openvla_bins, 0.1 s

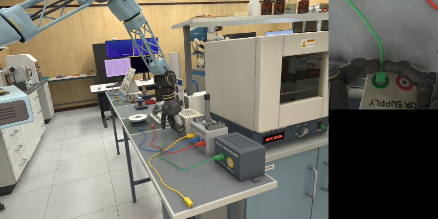R 64 110 1140, 22 92 31, -39 -21 90, 2, tips 0 -17 157, 30 107 170, 0 9 159, -30 107 171. Camera 1308, -8 -96 -27

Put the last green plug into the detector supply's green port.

129 128 129 128 128 128 1 128 128 128 128 128 128 128 129 128 128 130 126
